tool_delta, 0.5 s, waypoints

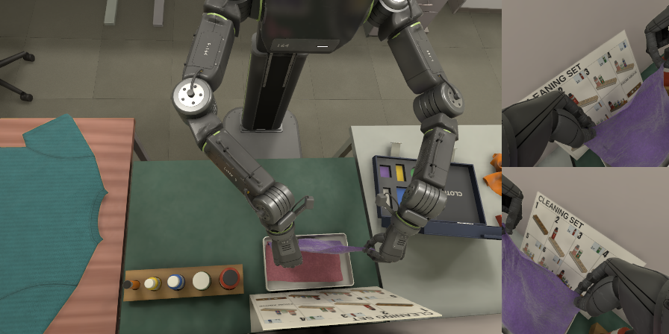R 183 791 77, 24 97 2, 21 -4 -98, 0, tips 14 28 104, 21 38 104, 3 38 105, -8 36 47, -18 35 43. L 378 790 87, -24 97 -1, 13 4 99, 0, tips 13 -30 104, 19 -39 104, 6 -37 105, -9 -36 47, -18 -35 43. Base. Camera 1814, 9 93 36, 100 -9 0

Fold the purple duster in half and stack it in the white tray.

R467553593468494501500t500513495i497494497m502495497r500500500l500500500 L466448593532494499500t500488496i499504498m498505497r500500500l500500500 B500500500
